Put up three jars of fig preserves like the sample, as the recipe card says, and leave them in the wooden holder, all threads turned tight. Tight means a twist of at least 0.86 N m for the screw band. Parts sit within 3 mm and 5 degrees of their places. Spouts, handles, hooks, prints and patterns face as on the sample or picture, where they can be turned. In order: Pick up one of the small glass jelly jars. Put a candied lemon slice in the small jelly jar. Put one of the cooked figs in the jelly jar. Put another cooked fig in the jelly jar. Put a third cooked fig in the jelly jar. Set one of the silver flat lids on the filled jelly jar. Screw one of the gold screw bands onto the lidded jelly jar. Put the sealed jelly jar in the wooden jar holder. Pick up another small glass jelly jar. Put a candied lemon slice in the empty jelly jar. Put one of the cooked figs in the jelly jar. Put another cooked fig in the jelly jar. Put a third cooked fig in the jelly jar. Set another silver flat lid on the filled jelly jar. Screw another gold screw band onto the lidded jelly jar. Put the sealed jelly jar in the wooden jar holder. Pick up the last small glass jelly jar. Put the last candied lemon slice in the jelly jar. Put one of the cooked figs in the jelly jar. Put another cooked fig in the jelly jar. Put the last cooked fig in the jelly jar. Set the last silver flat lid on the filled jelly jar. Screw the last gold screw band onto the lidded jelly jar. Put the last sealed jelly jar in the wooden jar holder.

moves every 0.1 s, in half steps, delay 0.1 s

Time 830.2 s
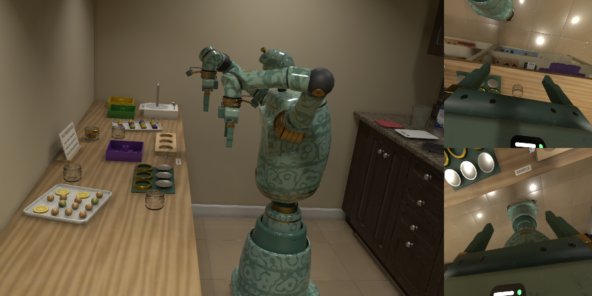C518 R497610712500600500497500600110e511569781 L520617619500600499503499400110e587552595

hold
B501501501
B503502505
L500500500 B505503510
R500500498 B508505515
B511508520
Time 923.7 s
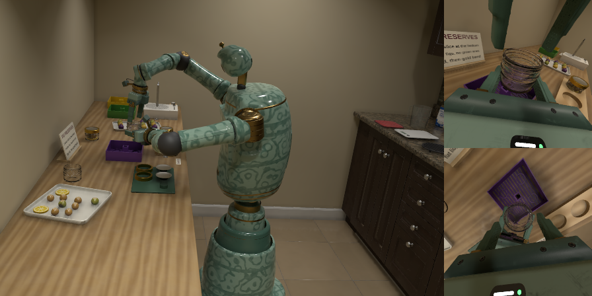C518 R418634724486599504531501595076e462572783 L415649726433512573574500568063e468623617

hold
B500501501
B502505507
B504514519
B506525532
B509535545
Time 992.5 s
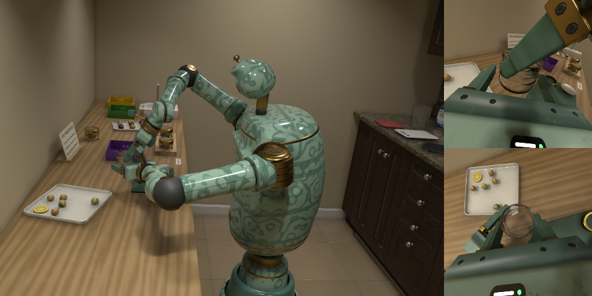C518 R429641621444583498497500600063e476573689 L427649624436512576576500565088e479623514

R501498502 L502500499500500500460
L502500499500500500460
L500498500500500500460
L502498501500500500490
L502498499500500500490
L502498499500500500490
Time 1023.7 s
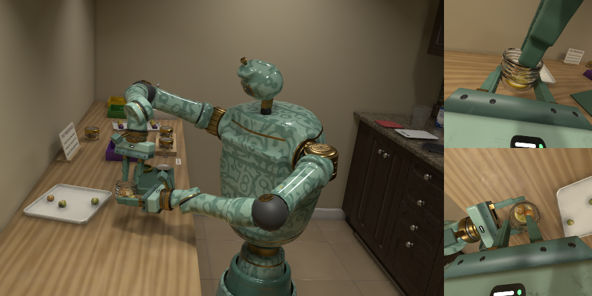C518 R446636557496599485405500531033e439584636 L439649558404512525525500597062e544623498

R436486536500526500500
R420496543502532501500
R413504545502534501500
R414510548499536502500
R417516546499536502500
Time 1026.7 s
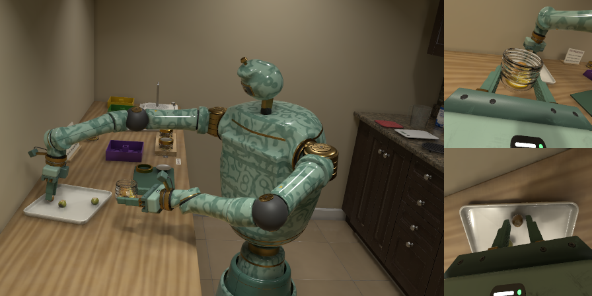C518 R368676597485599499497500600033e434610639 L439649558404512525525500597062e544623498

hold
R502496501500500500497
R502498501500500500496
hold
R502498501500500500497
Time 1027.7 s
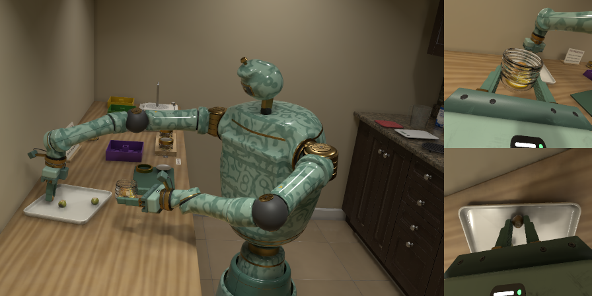C518 R368676597485599499497500600024e434610638 L439649558404512525525500597062e544623498

hold
R506470500
R513442498
R534430489e497448531
R556430476
R574436467
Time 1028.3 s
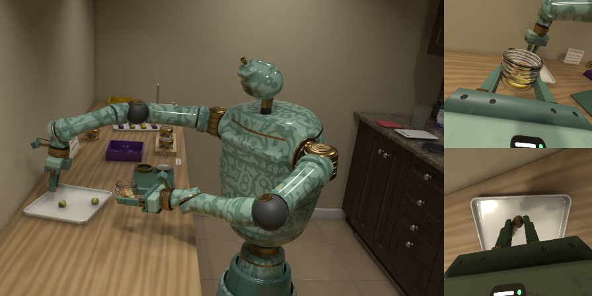C518 R373665595485599499497500600024e434603643 L439649558404512525525500597062e544623498

R585444461
R589446456
R589446456
R590446456
R590448456e514454486
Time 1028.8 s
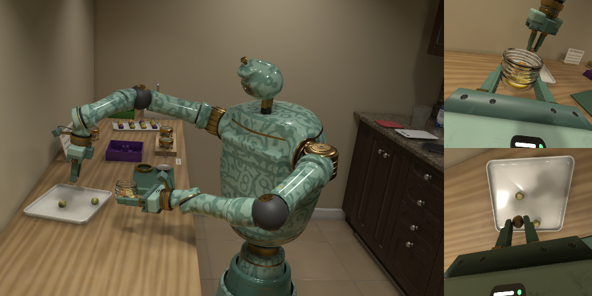C518 R395649584484599499497500600024e435591649 L439649558404512525525500597062e544623498

R590446456e518446479
R590446456e519452473
R591448455e521456471
R591452455
R594460453
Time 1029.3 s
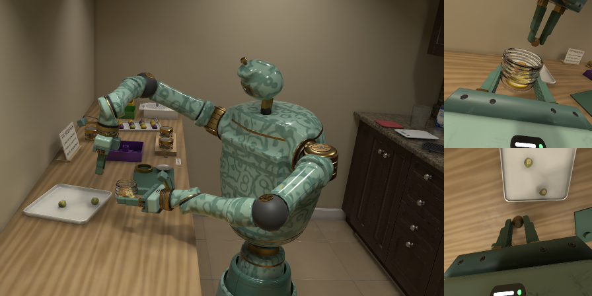C518 R419635572485599500497500600024e440578644 L439649558404512525525500597062e544623498

R598470453
R596486454
R588500458
R557522472
R524538487
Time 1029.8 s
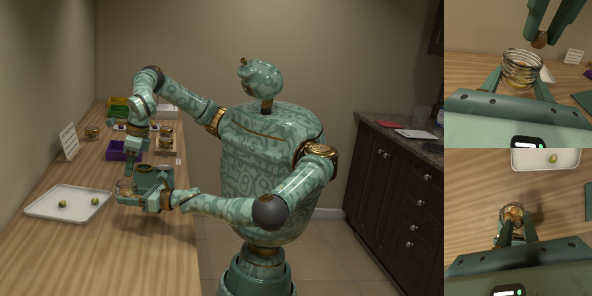C518 R444631560485599500497500600024e447569632 L439649558404512525525500597062e544623498

R505528498
R501508503498500499509
hold
R502498501
hold
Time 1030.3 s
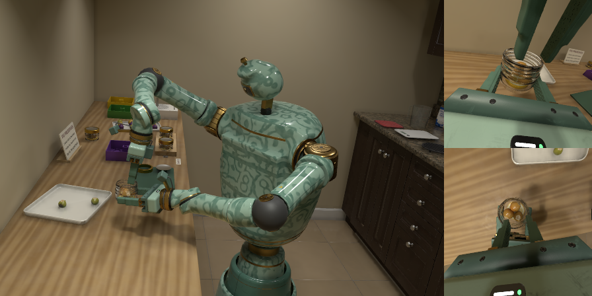C518 R445636559485599499497500600033e446571630 L439649558404512525525500597062e544623498

hold
hold
R502490501
R502482501
R502484501
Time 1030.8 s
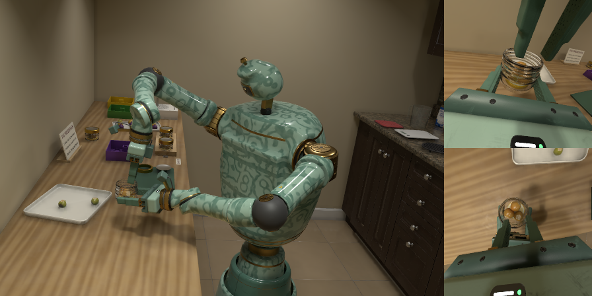C518 R445635559485599499497500600033e447570630 L439649558404512525525500597062e544623498

R499494502
hold
hold
B500500499
R502498501 B500499493
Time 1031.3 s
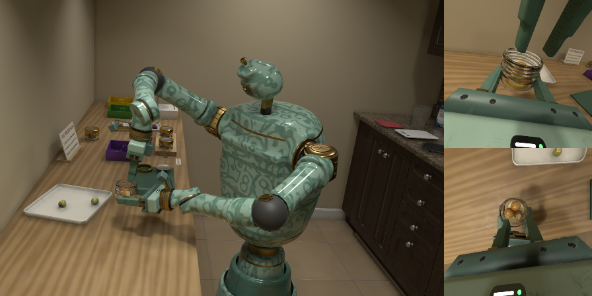C518 R445634559485599499497500600033e447570630 L439649558404512525525500597062e544623498

B500498481
B499497468
B499496456
B499495445
B498494436
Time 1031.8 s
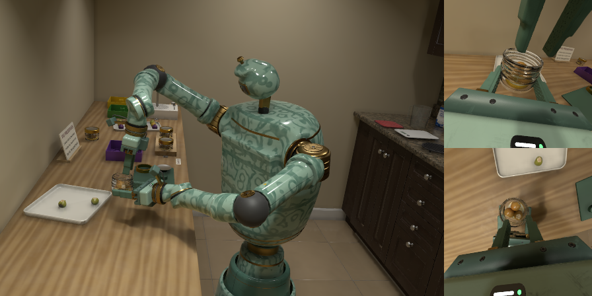C518 R439634574485599501508500600033e448570642 L432649574407512536536500593062e533623501

B498493429
B498492426
B498492425
B498493427
B499494432
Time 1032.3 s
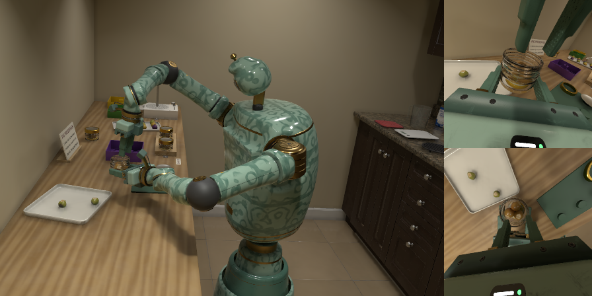C518 R429634614486599505535500594033e457570676 L423649616420512559560500580062e501623518

B499494438
B499494446
B499495458
B499497470
B500499483
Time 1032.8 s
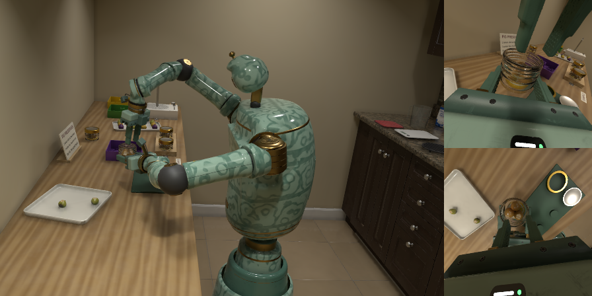C518 R430634645487599507553500585033e470570702 L424649647434512574575500566062e479623538

hold
hold
hold
hold
R519498526499496498540
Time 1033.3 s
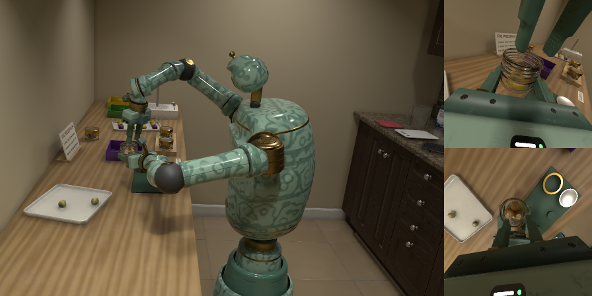C518 R430634647488599508555500584033e472570705 L424649650435512575576500565062e476623540

R537498552499494496500
R550496572497492497500
R556494578497490495500
R556494580498490494500
R556496580498490494500
